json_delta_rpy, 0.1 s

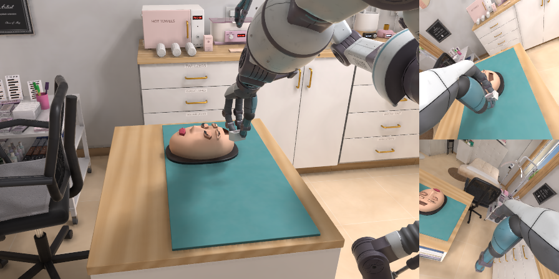R 515 -588 1157, 0 0 -100, 100 0 0, 119, tips 21 -14 152, 30 130 154, 6 130 155. L 604 -121 931, -1 0 -100, -45 89 0, 13, tips 21 -40 153, 31 -73 155, 6 -74 154. Base. Camera 679 849 1371, 1 -90 -44, -100 -1 0

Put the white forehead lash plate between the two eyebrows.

{"left": {"position": {"x": 2.7, "y": -6.7, "z": 1.2}, "rotation": {"roll": -0.2, "pitch": 0.1, "yaw": 4.3}, "grip": 0.00}}
